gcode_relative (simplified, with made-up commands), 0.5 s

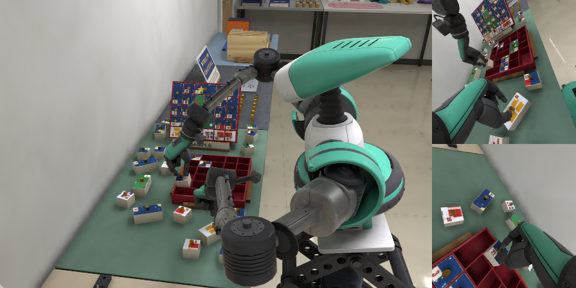R 512 -165 82, -15 -13 -98, 93 32 -19, 2, tips 15 34 125, 16 57 126, 6 44 68, -10 41 61, -22 41 55. L 366 42 75, 0 0 -100, -44 90 0, 10, tips 15 -29 124, 15 -65 126, 6 -44 74, -10 -40 66, -22 -39 60. Base. Camera 214 1015 826, 13 -88 -46, -99 -15 0

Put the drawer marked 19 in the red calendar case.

T1 G91 G1 X-2.9 Y-2.8 Z-12.0 A3.0 B-3.1 C0.0 S0.0
T1 M100 (thumb) 0.1 0.9 -0.1
T2 G91 G1 X0.2 Y0.0 Z-10.6 A0.0 B0.0 C0.0 S10.0
